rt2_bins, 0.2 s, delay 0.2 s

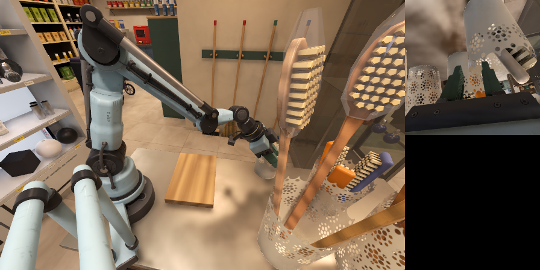R 453 -195 117, 52 -45 -73, 71 70 7, 35. Camera 48 -367 482, 44 68 -59, 84 -55 0

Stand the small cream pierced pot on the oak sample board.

0 128 128 128 128 128 128 255
